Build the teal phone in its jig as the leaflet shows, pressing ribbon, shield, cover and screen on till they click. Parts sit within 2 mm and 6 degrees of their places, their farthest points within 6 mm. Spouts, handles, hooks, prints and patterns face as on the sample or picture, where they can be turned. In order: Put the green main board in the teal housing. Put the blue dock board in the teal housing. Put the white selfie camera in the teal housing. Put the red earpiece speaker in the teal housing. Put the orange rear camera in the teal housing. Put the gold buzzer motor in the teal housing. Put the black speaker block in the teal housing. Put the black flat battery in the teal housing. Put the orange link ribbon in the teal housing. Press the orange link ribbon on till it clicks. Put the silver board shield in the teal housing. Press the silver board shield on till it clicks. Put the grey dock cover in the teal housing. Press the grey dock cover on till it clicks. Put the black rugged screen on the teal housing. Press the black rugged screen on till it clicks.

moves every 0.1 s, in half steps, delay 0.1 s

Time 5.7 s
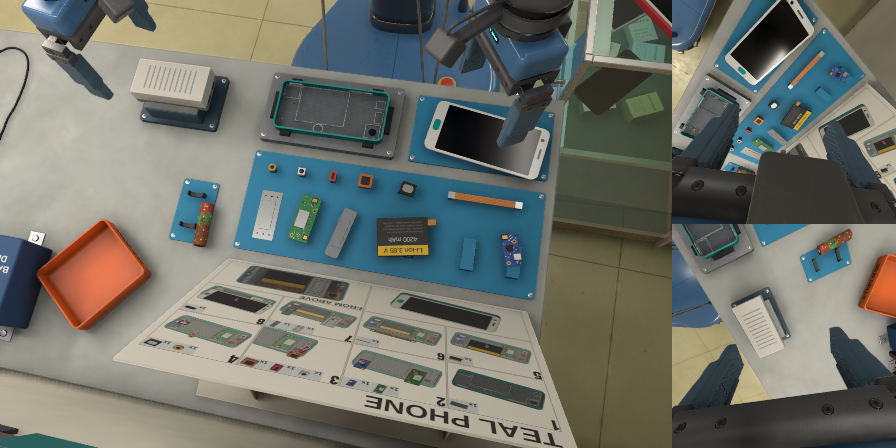C574 R419650343504600491460493409094e441617420 L528650323493599486533489406094e550618404

hold
B502498496
B508495485
B516489471
B522484460
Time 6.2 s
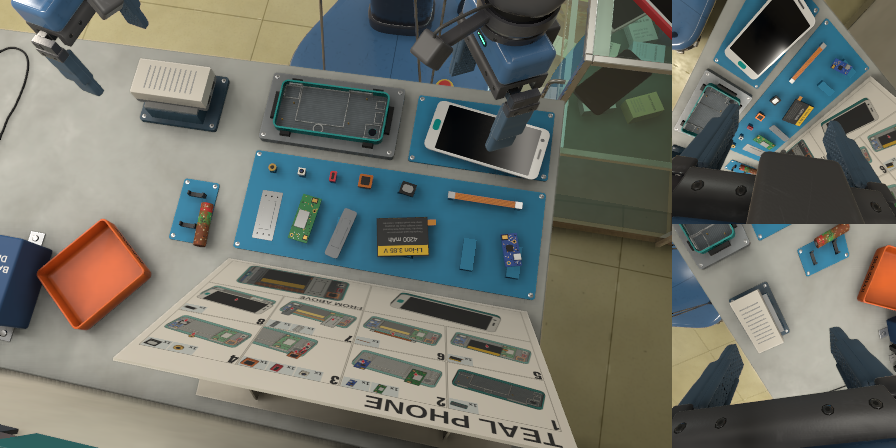C574 R417649344503600491458493410094e439617420 L525649322492599486531489406094e548618402

B526481452
B528480449
B527481450
B522484457
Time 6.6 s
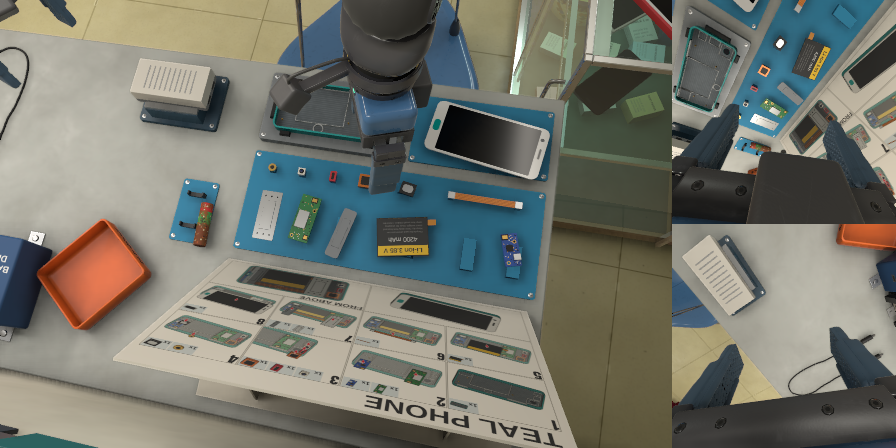C574 R391650348502600491446493416094e425617421 L495650311491599487518489402094e530618388

B516488467
B509493481
hold
hold
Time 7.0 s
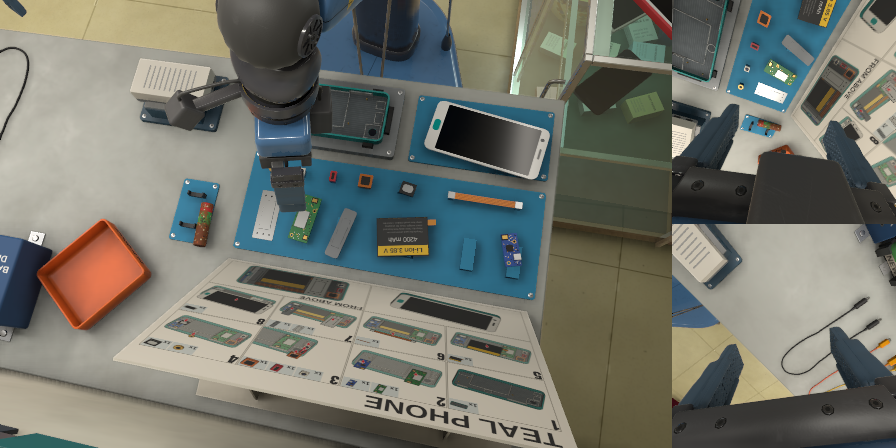C574 R372650354502600490437494422094e414617423 L471650307490599488507489401094e515618379

hold
hold
hold
hold
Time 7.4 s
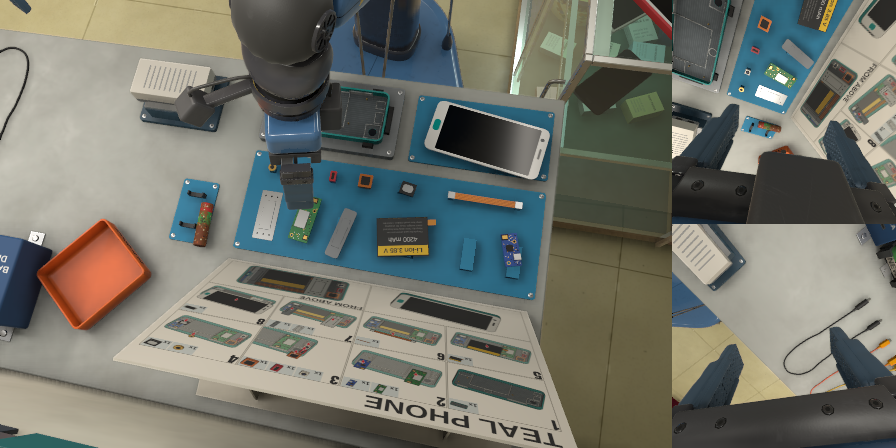C574 R374649355501600490437493422094e415617423 L474649307489599488508489401094e516618380

hold
hold
hold
hold
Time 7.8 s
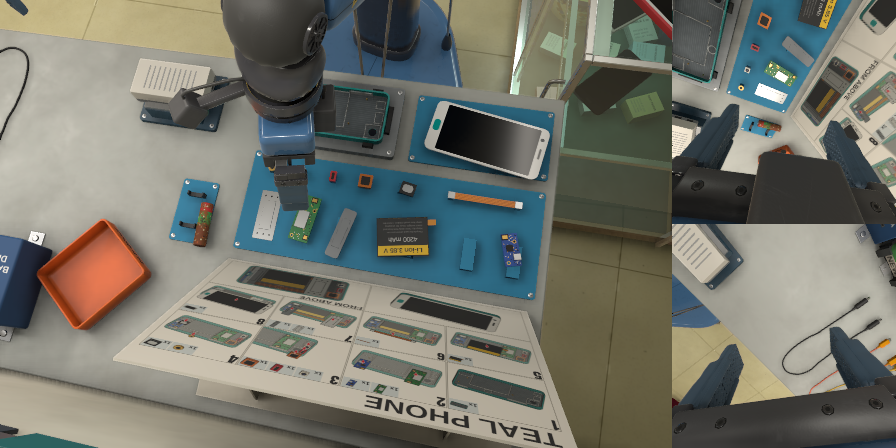C574 R373650354501600490437493422094e414617423 L472650307490599488507489401094e516618380

L498506499500514500460
L495516496502532501460
L491528495503558503460
L488540493502580505500
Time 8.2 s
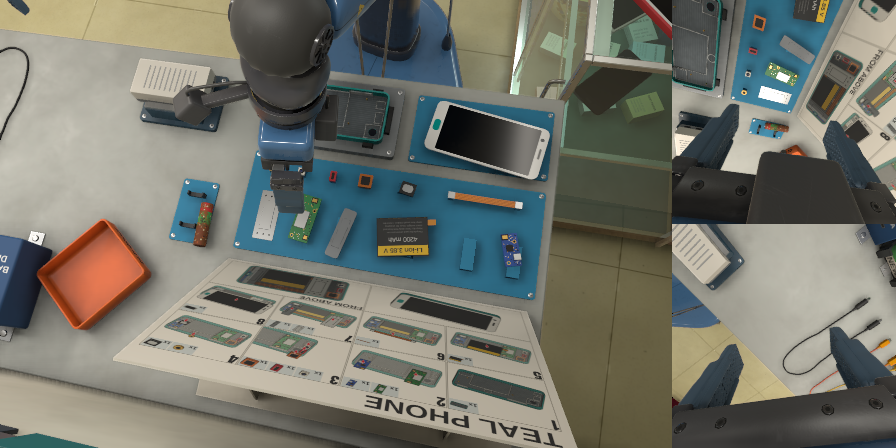C574 R373650354501600490437493422094e414617423 L472652306487599491490490401094e516617379

L489542494502590507500
L489540494498592512460
L491538495496590516464
L492536497493588519500
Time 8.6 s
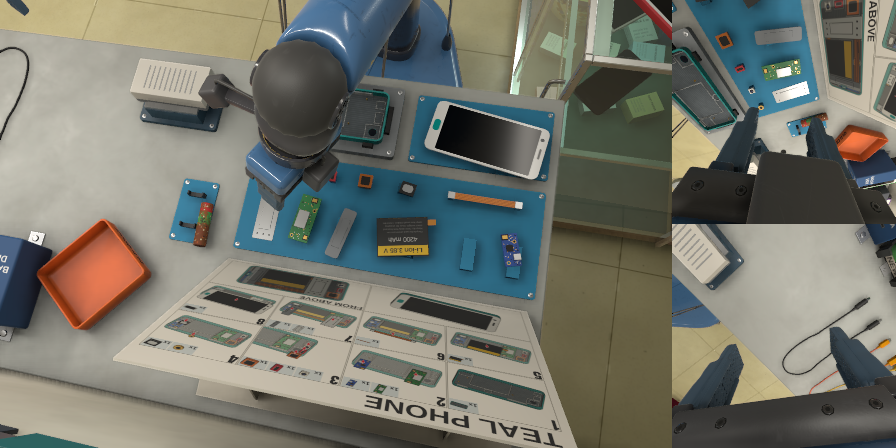C574 R373650354501600490437493422094e414617423 L469661305478598503431487429054e516616375

L492532499490586522500
L491532501487586523500
L492530499484582526500
L494528500484580528500
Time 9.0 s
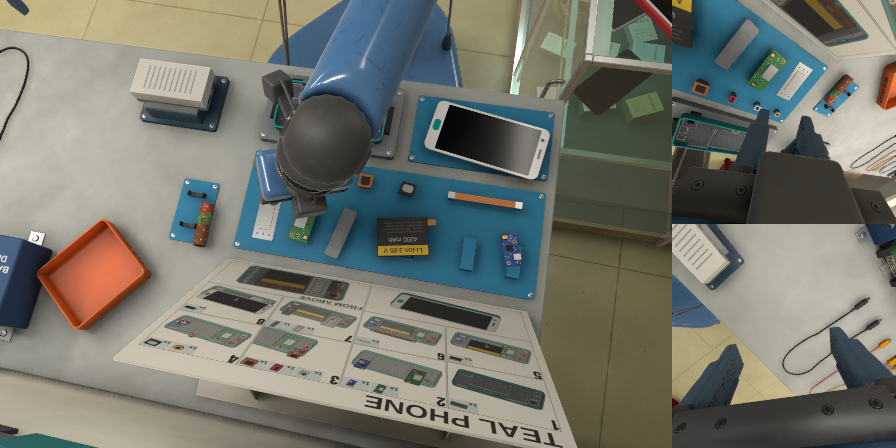C574 R373650354501600490437493422094e414617423 L468669305468594514406470486032e516615371

L496528501480578531500
L496526501478574532500
L496524499473572533500
L498524499470570536500
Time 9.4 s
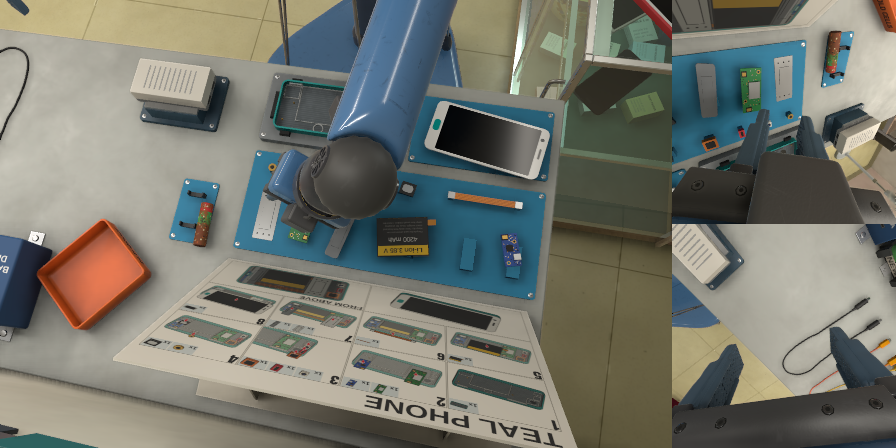C574 R373650354501600490437493422094e414617423 L466675305457587522424451543032e517613368

L497524501468566537500
L498522499465562538500
L500522500461560537500
L501524498459556536500
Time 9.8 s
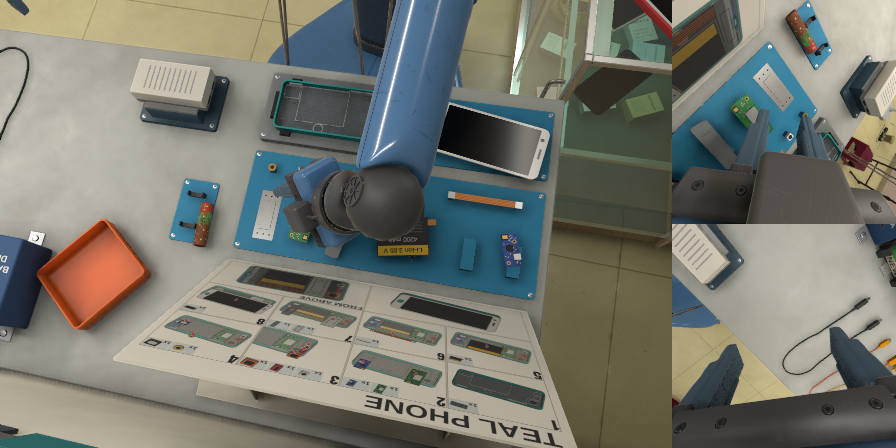C574 R373650354501600490437493422094e414617423 L466680305446580526464450579032e518612364

L501524498457554538500
L503522497455550537500
L503522497457542531500
L503518497463532525500
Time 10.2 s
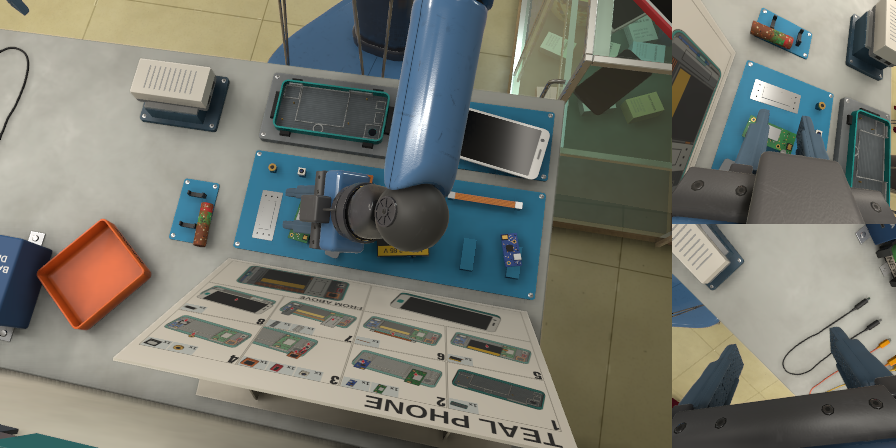C574 R373650354501600490437493422094e414617423 L466686304433570526516480597032e520610360

L503512499472522518500
L502508501483514511500
L502504501492506504500
hold
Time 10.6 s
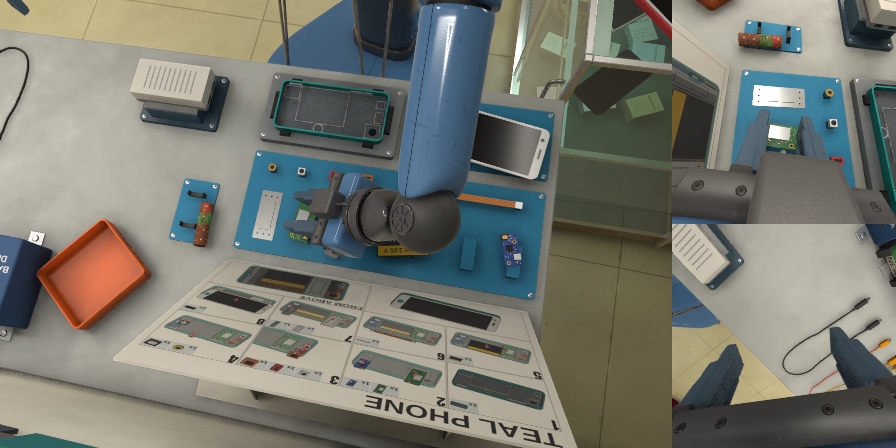C574 R373650354501600490437493422094e414617423 L467688304429566524532499595032e521609357

hold
L497502501500500500500
L496506501
L498508499
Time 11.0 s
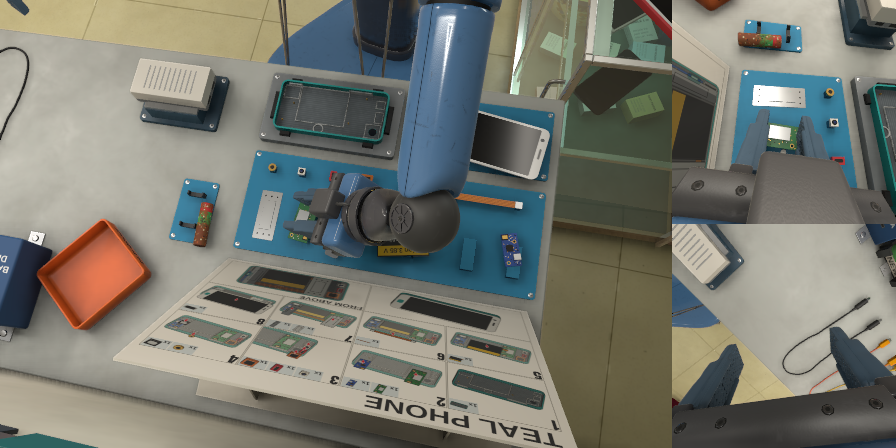C574 R373650354501600490437493422094e414617423 L466689304429566524532500595032e521609358

L500510500
L500512500
L500510500500500500497
L500506500
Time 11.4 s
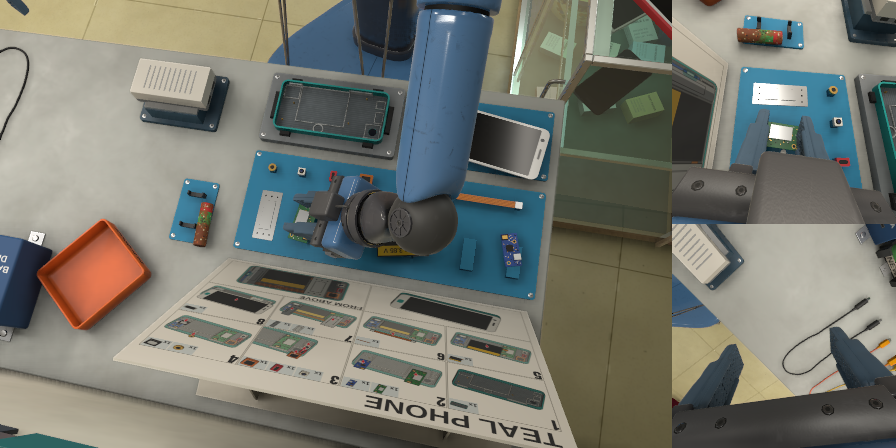C574 R373650354501600490437493422094e414617423 L466691304429566524532500595032e520607355

hold
hold
hold
L500502500500500500497
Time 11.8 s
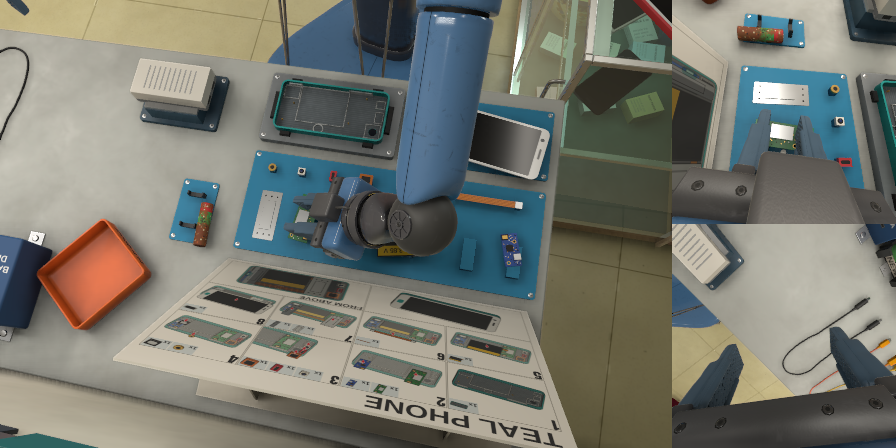C574 R373650354501600490437493422094e414617423 L466692304429566524532500595029e520606354

hold
L500500500500500500497
hold
hold
hold
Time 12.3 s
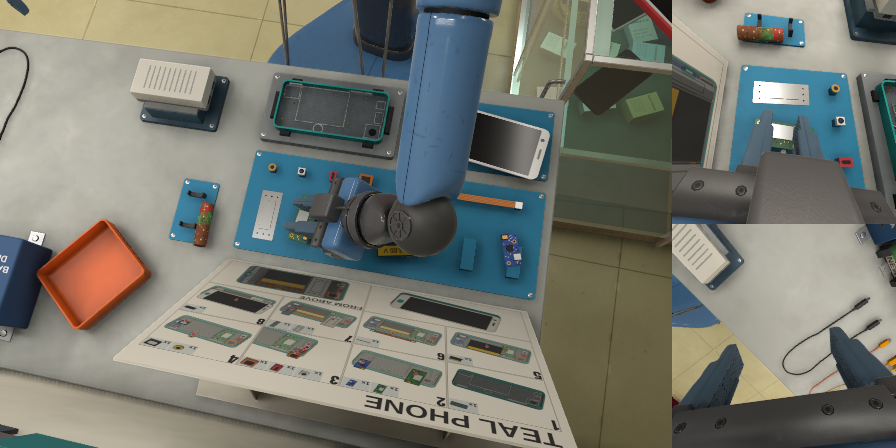C574 R373650354501600490437493422094e414617423 L466692304429566524532500595025e520606353

L500490500
L502480501
L502482505500490500500
L504488508499478502500
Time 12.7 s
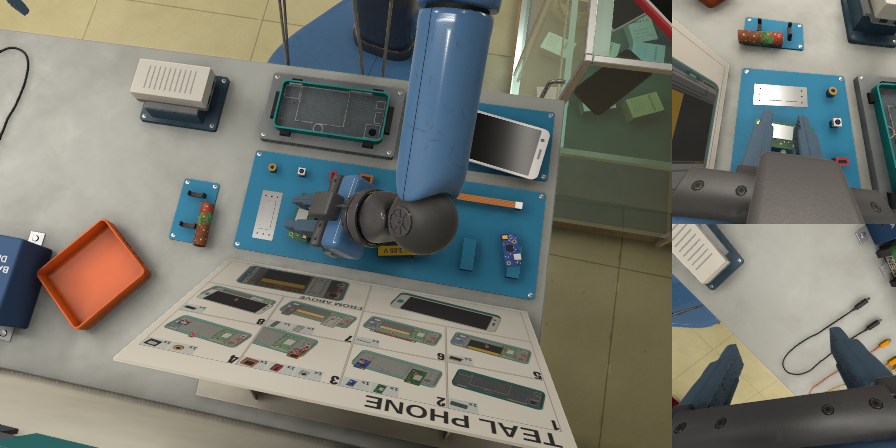C574 R373650354501600490437493422094e414617423 L466690304429566524532500595025e520608356

L507492515499462502500
L510490519500450500500
L512492521500444500500
L512492521499440502500
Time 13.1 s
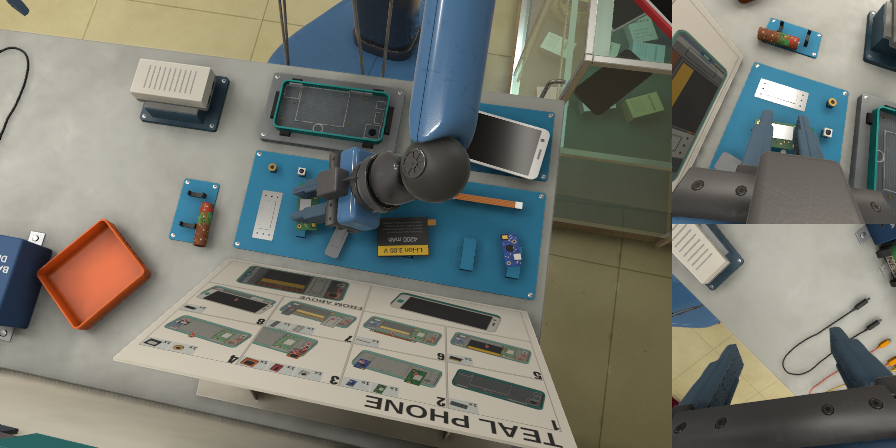C574 R373650354501600490437493422094e414617423 L468688306426567504506500600025e525618376

L512494521499440502500
L512494521500442500500
L513496522500440500500
L516498521500442500500
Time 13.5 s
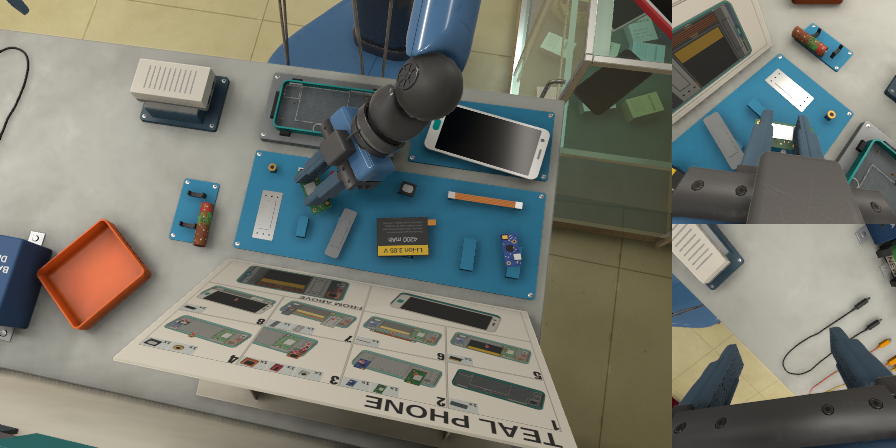C574 R373650354501600490437493422094e414617423 L471686311433567468457500590025e529622401

L514498520499448502500
L513498517499454502500
L512498515500458500500
L510498514500460500500
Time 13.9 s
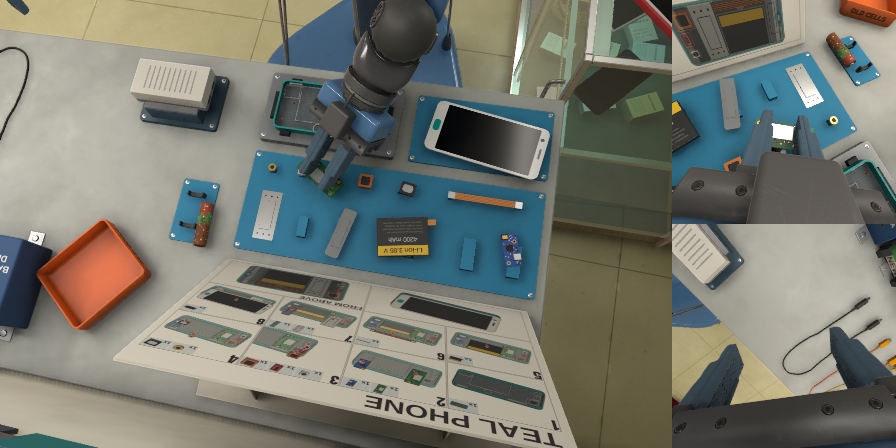C574 R373650354501600490437493422094e414617423 L474686316450566445426500567025e535621416

L510498514499462502500
L510500514499464502500
L510500514500464500500
L512498515500462500500
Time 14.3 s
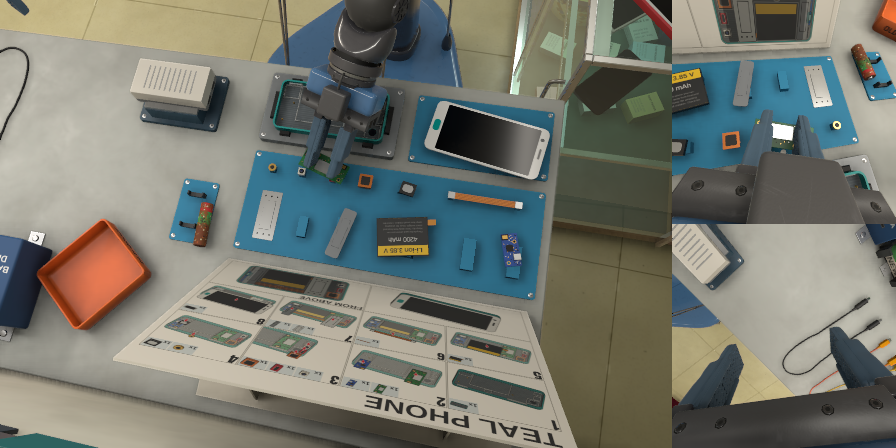C574 R373650354501600490437493422094e414617423 L476686319464566434412500548025e540620419

L514498514500460500500
L515500516500454500500
L516500521500444500500
L517496523499440502500
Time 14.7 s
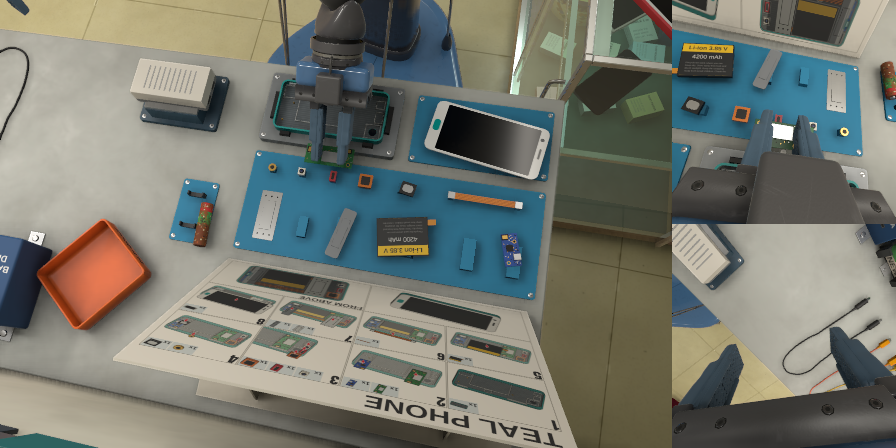C574 R373650354501600490437493422094e414617423 L479686323490566426401501514025e543621416

L518498526499440502500
L518500528500440500500
L518500528502440501500
L518502528502440501500
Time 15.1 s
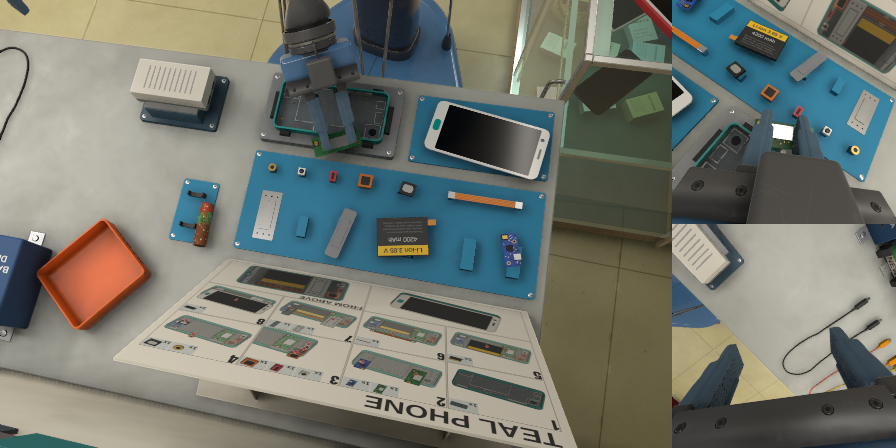C574 R373650354501600490437493422094e414617423 L482685328519565427403500474025e537622409

L518504528502440501500
L515504529502440501500
L515502529502440501500
L515502529500440500500
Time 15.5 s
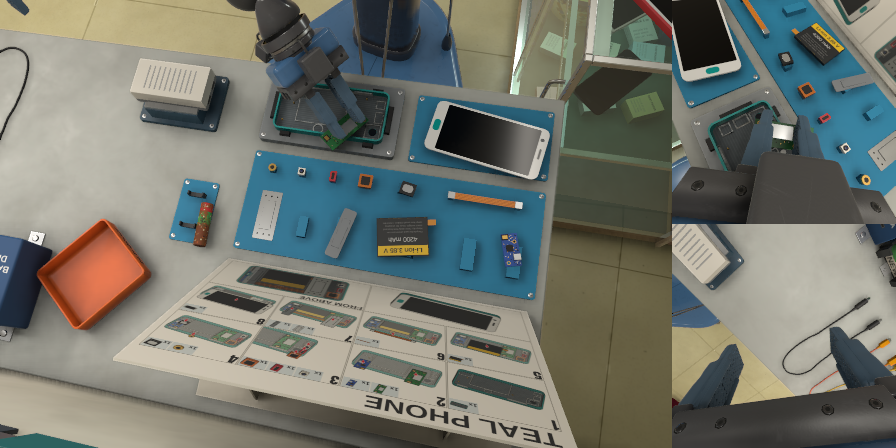C574 R373650354501600490437493422094e414617423 L486686335552566446428499431025e525622402

L517504529500440500500
L515506529502444501500
L512506526502448501500
L508506518502460501500
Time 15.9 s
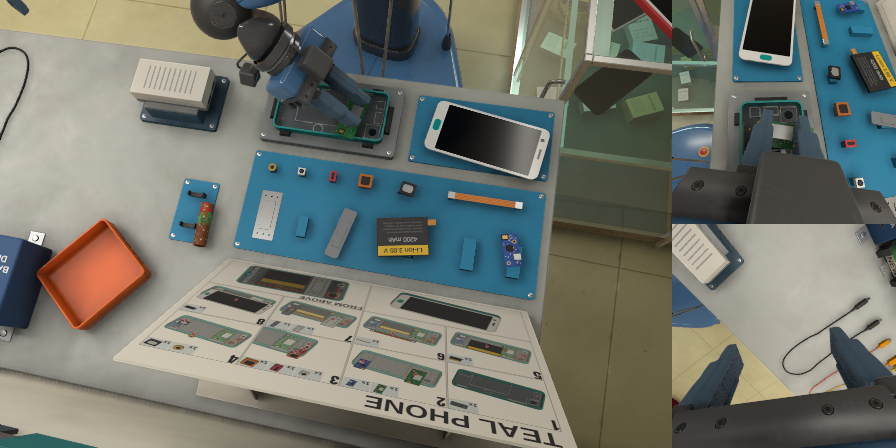C574 R373650354501600490437493422094e414617423 L490687341570566473464499407025e515620396

L505504510500474500500
L502502507501488498500
L499500502500496500500
hold
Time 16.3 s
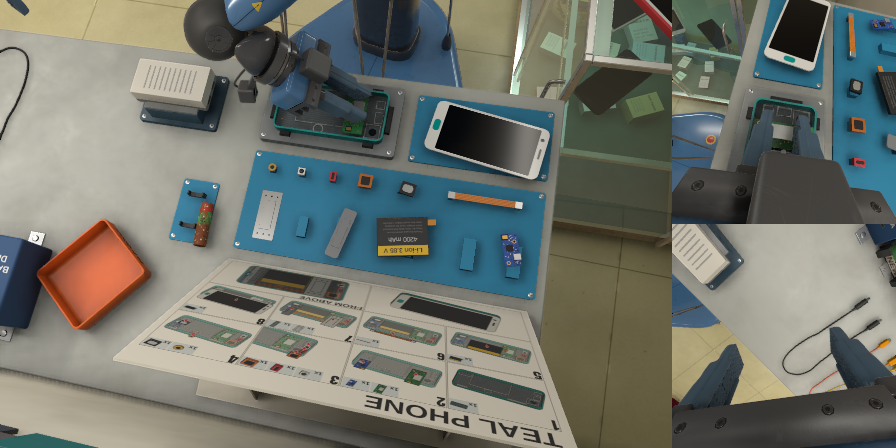C574 R373650354501600490437493422094e414617423 L491688343574566485481500402025e510619392

L502500501
hold
L500506500
L500514500502500501500
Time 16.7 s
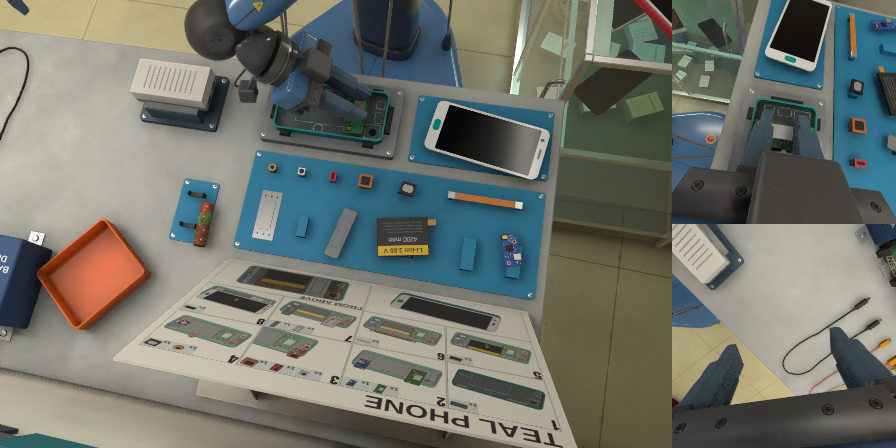C574 R373650354501600490437493422094e414617423 L491688343573566485481499402025e510619392

L500516500
L500512500
L500506500
L500504500500500500504
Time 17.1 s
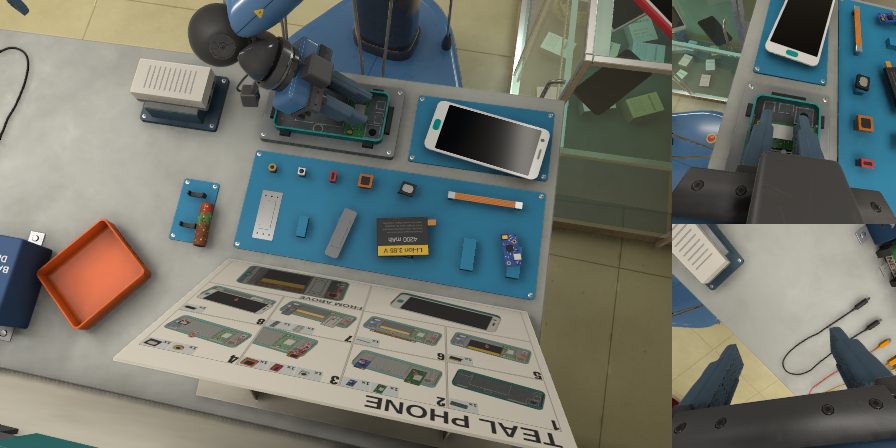C574 R373650354501600490437493422094e414617423 L491691343573566486481500402025e509619391

hold
hold
hold
hold
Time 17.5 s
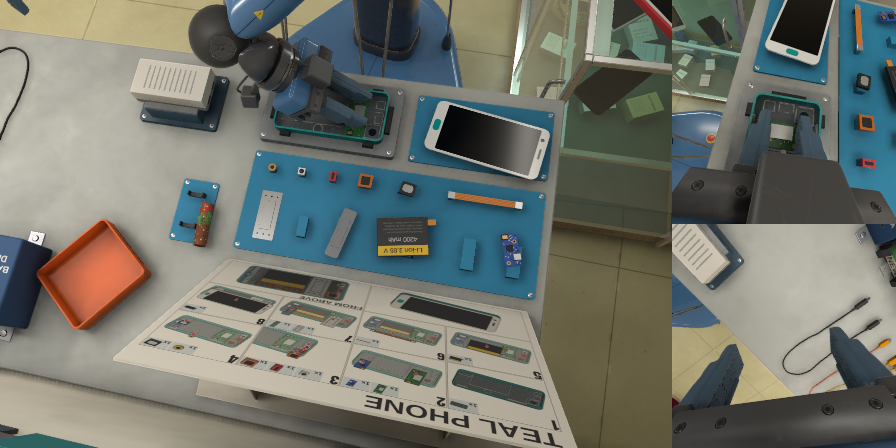C574 R373650354501600490437493422094e414617423 L491691343573566486481500402029e508619391

hold
L500490500
L503480499500500500486
L515482486499498502500
L532488471499496502500
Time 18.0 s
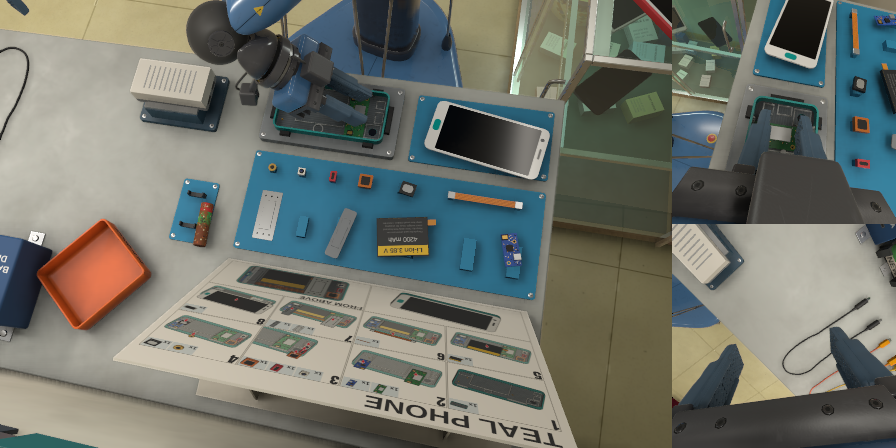C574 R373650354501600490437493422094e414617423 L491689342573567486481500402029e509619391

L552490451499494502500
L567492433501492504500
L575494423500490506500
L576496423501490504500
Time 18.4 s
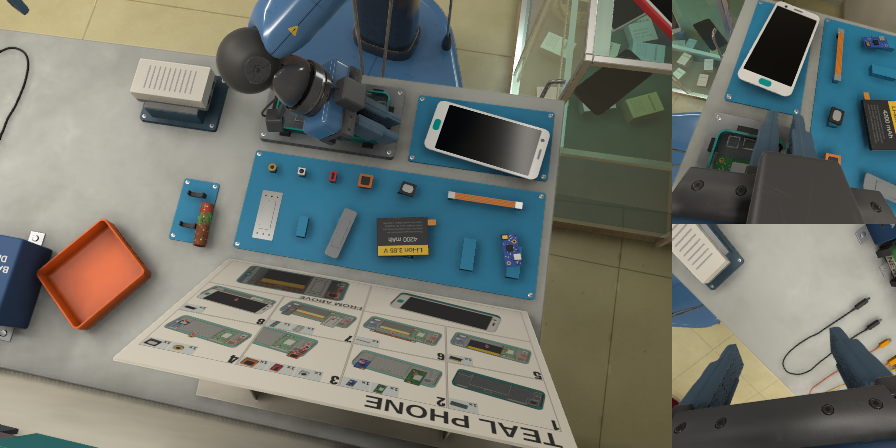C574 R373650354501600490437493422094e414617423 L501687333572568490486500401015e514620390

L575496423499490504500
L575498423499490504500
L576500423499490504500
L575500423500490506500
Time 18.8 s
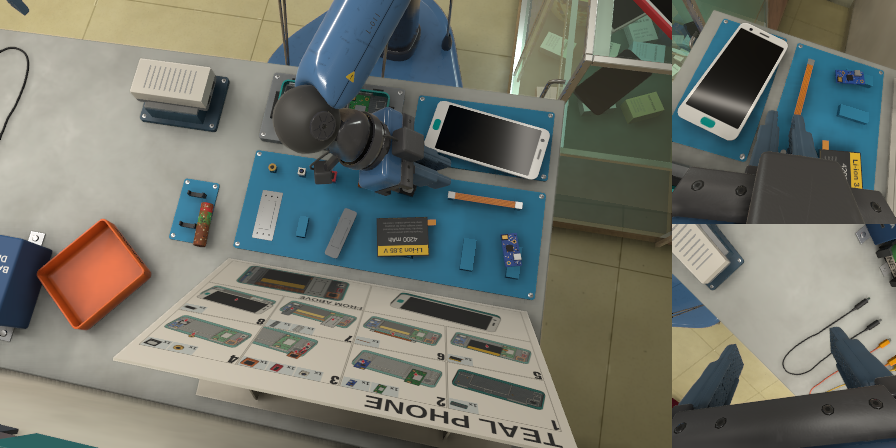C574 R373650354501600490437493422094e414617423 L520687313570571497495500400015e516618382

L575502423500490506500
L574504425499490504500
L570508430499492504500
L561508437501492504500
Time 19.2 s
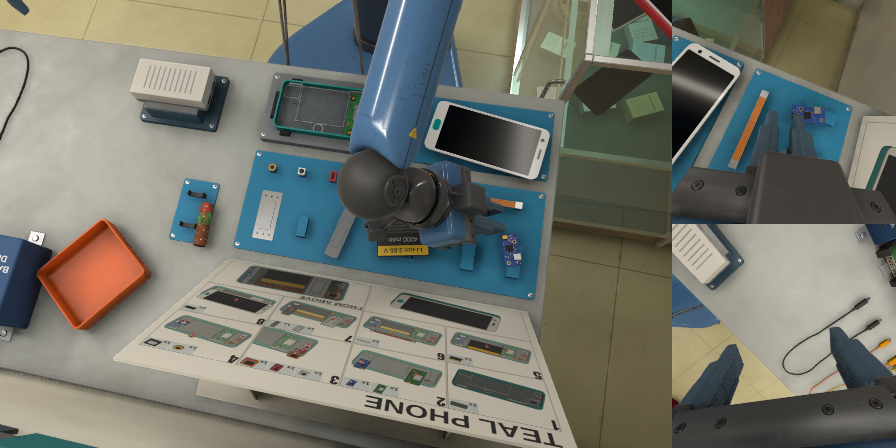C574 R373650354501600490437493422094e414617423 L536688297567574502503500400015e518614368

L542508454501494504500
L525508473499496504500
L510506489
hold
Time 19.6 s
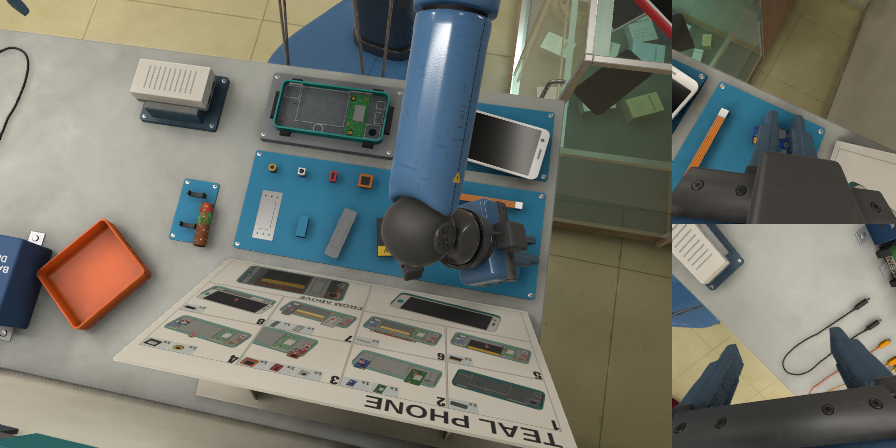C574 R373650354501600490437493422094e414617423 L544690289565576505507500400015e520607354

hold
hold
hold
hold
L500504500
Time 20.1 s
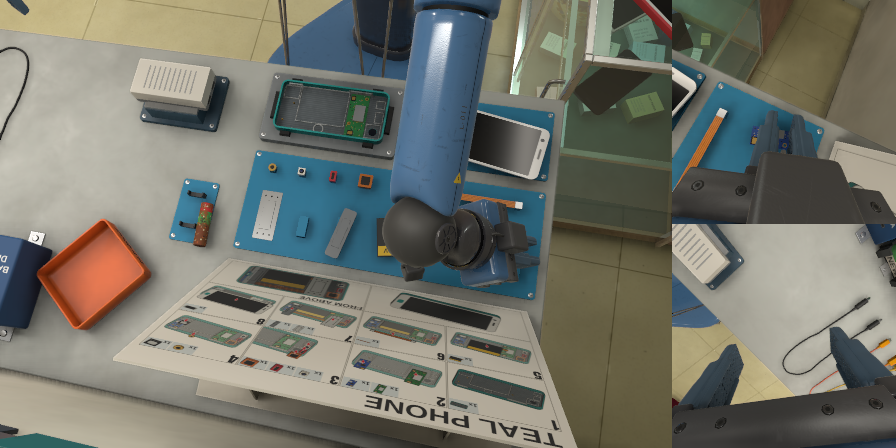C574 R373650354501600490437493422094e414617423 L545690288565576505507500400015e520606354

L499508502499500497500
L499508502
L500508500500502500497
L501506498
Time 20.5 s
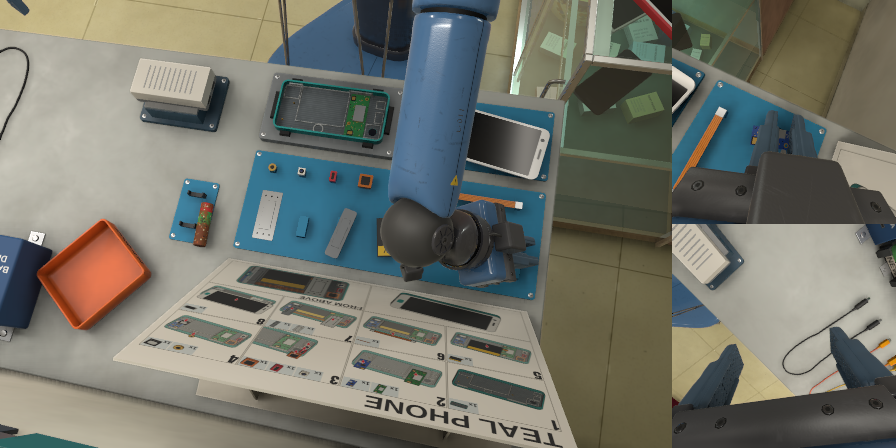C574 R373650354501600490437493422094e414617423 L545691288566575505507500400015e519605353

L500504500500500500500
hold
L500500500500500500497
hold
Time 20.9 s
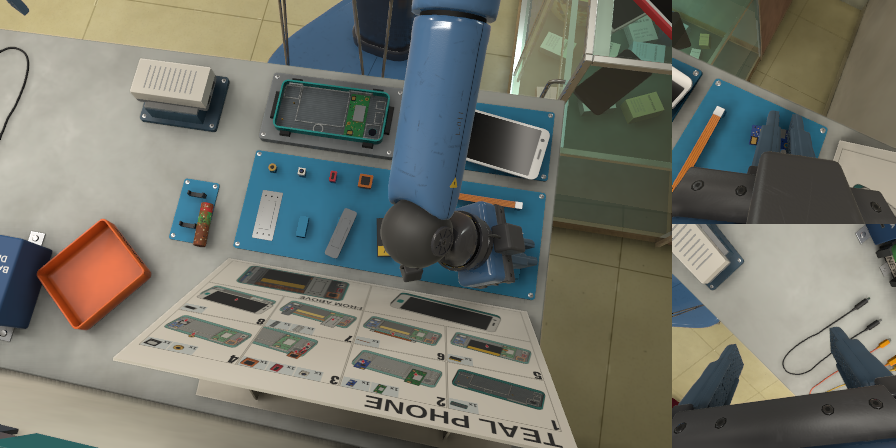C574 R373650354501600490437493422094e414617423 L544692288566575504507500400012e519604351

L502498501500500500497
hold
L499500502
hold
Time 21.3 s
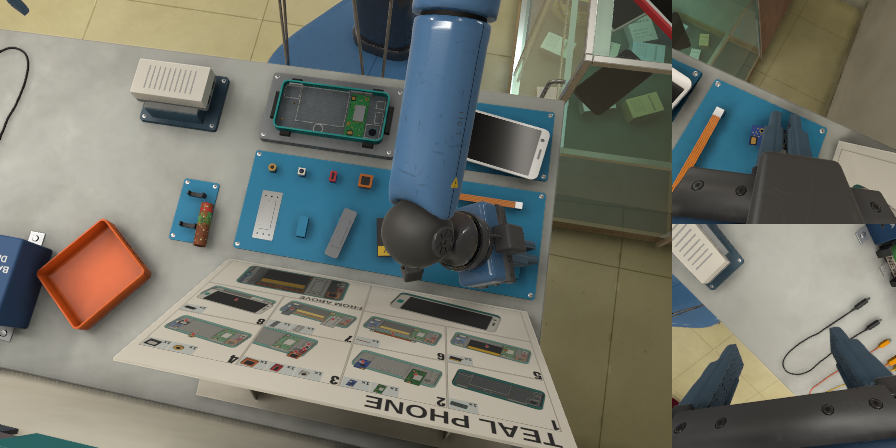C574 R373650354501600490437493422094e414617423 L545692288566575504507500400008e519605352

L500490500
L500482500500502500500
L492484506500510500500
L480488514500520500500
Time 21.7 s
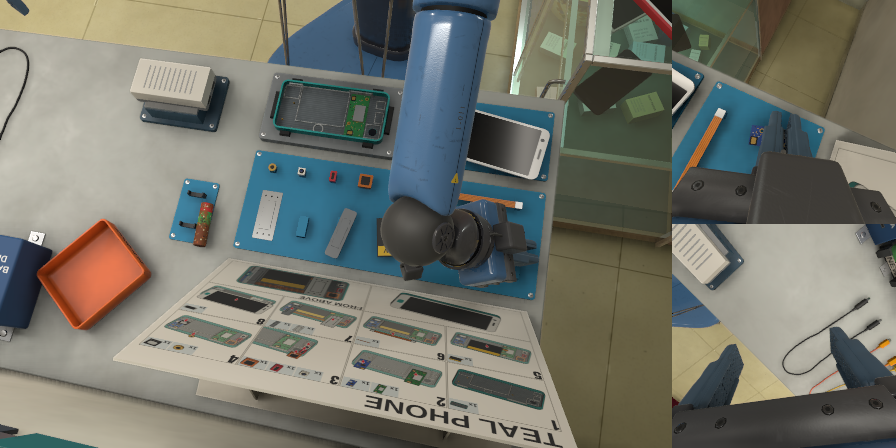C574 R373650354501600490437493422094e414617423 L544690288566575503505500400008e520606354

L468490523500538500500
L458490528500552500500
L453492530500556500500
L451492529500558500500
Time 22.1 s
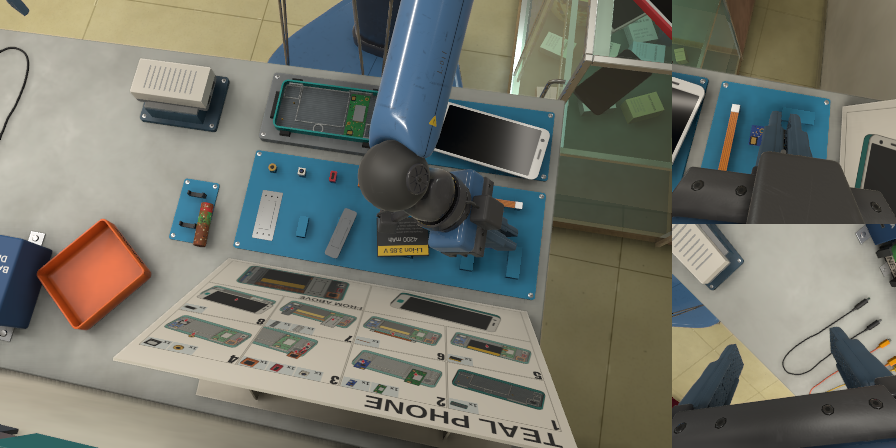C574 R373650354501600490437493422094e414617423 L536688293563576483474500403008e521616372

L451496531500558500500
L451498531498558499500
L451498529498558499500
L451498531500556500500
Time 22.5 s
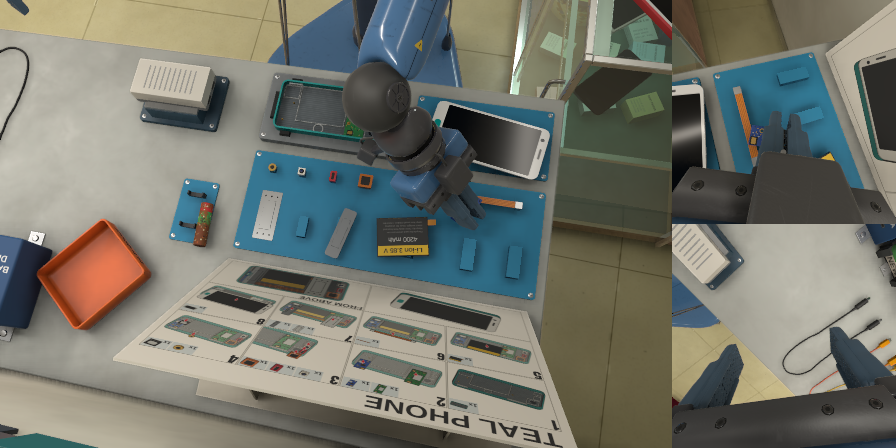C574 R373650354501600490437493422094e414617423 L526687300550575457436500424008e525621394

L449498530500556500500
L449498530500558500500
L448498532500558500500
L447498534500558500500
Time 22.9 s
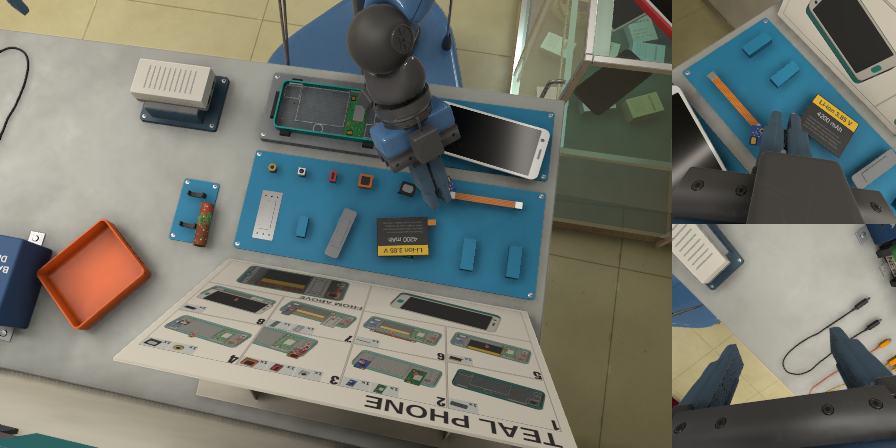C574 R373650354501600490437493422094e414617423 L514686307528575440409500458008e532622409

L447498534500556500500
L448500532500556500500
L447500534500558500500
L447500534500558500500
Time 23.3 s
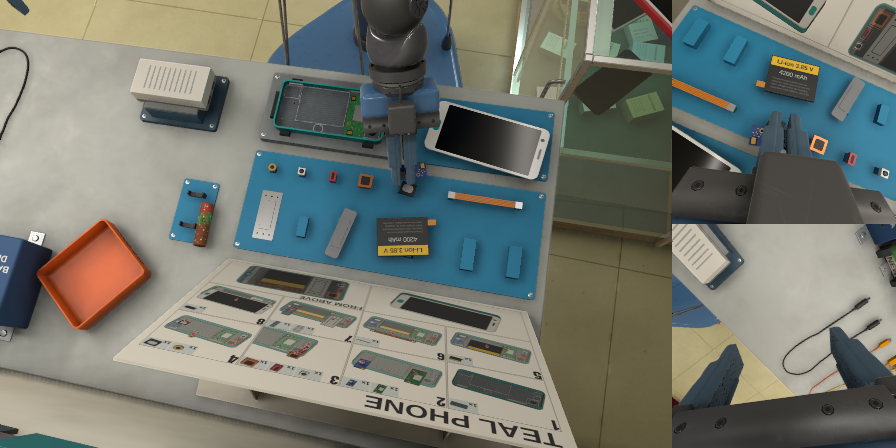C574 R373650354501600490437493422094e414617423 L503686315500575434400500500008e538620420

L449500535500558500500
L449500537502558501500
L449500537502558501500
L446500538500558500500
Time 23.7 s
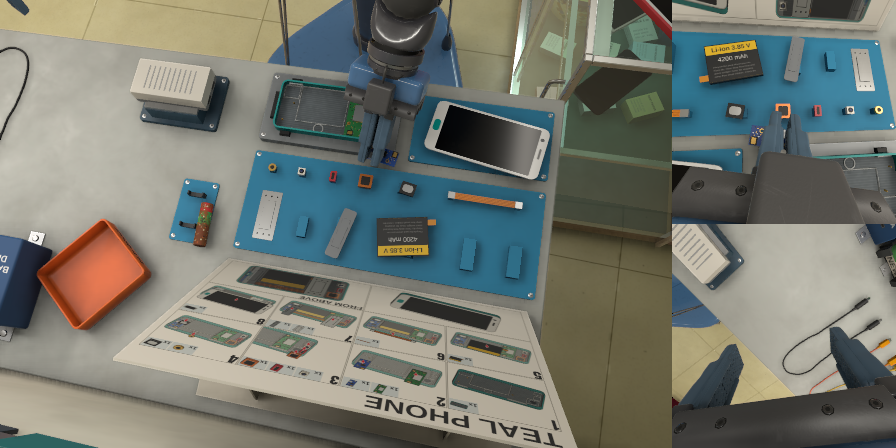C574 R373650354501600490437493422094e414617423 L491686323472576441409500542008e540619426

L446502538500558500500
L448502539500560500500
L448500539500560500500
L450500539500558500500
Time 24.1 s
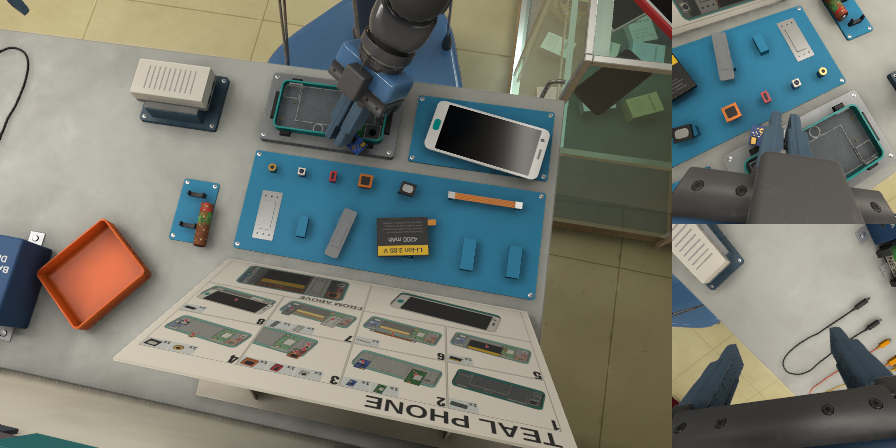C574 R373650354501600490437493422094e414617423 L480686331450576458436500577008e539619427

L450502539502558501500
L449504541502560501500
L449504541500560500500
L452504540500558500500
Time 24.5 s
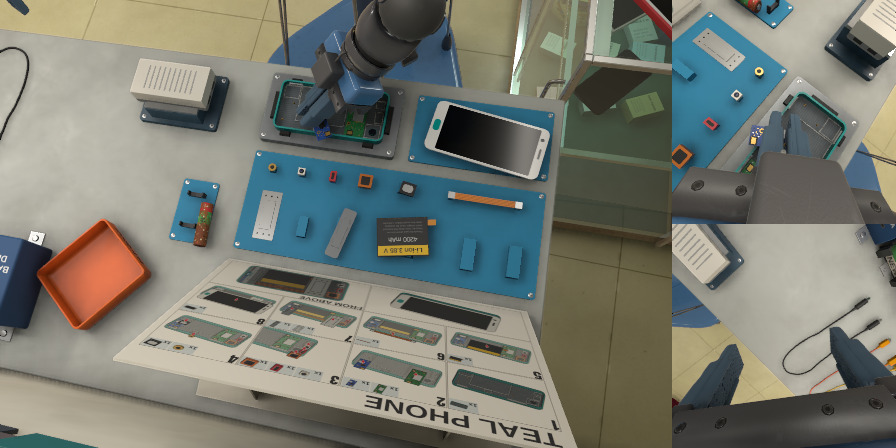C574 R373650354501600490437493422094e414617423 L469687340437575483475500597008e537620421

L457504536500554500500
L463504533500548500500
L472506524502534501500
L485506514503522499500
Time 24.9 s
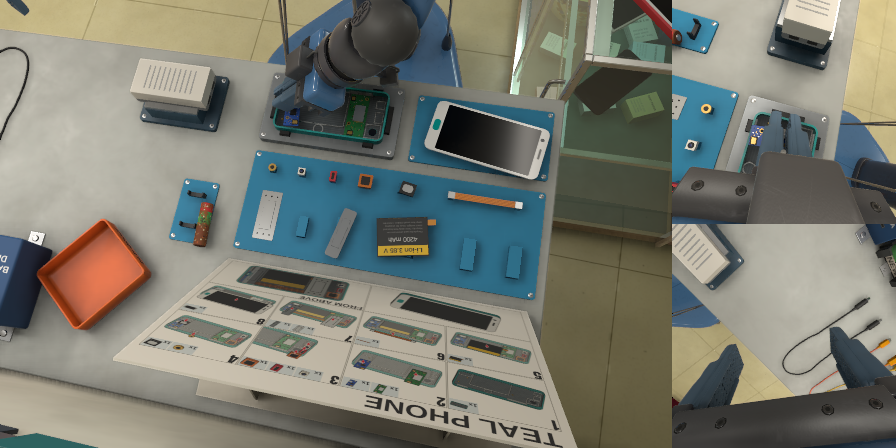C574 R373650354501600490437493422094e414617423 L460688348435575508513500599008e534622412

L494502506
L499498502500502500500
hold
hold
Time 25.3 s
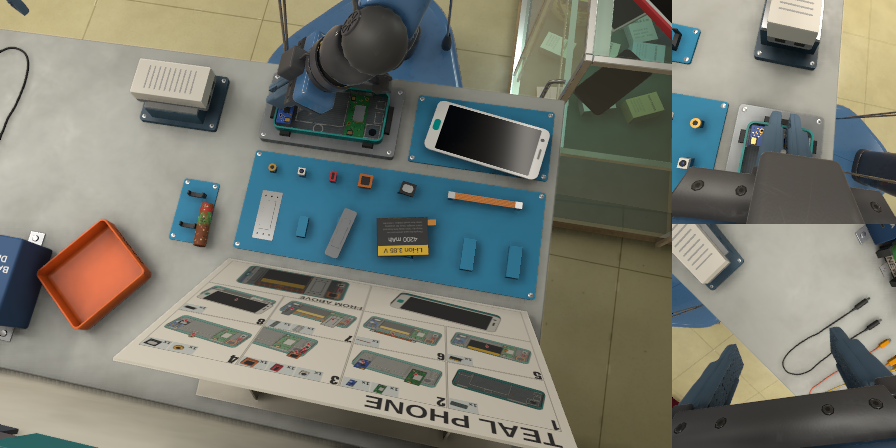C574 R373650354501600490437493422094e414617423 L458688349436576513519500598008e532622409

L500508500499500502500
L500516500
L500516500
L500510500
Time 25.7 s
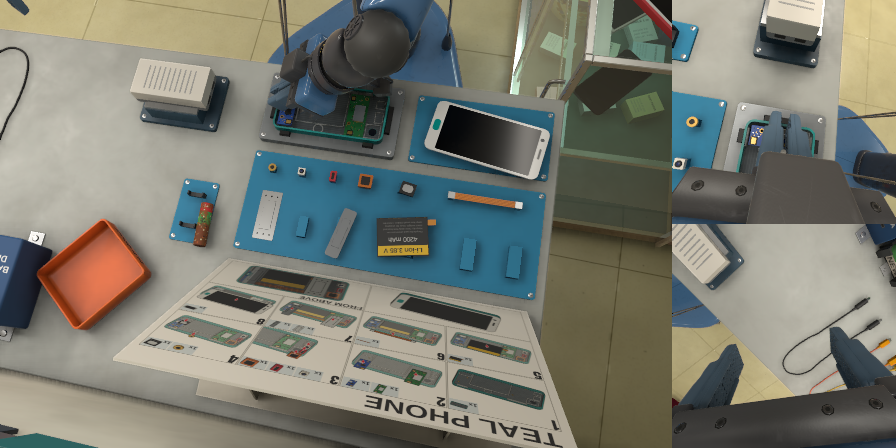C574 R373650354501600490437493422094e414617423 L458690349435575513519500598008e532622409

L502506501
L502502501500500500503
hold
hold
L500500500
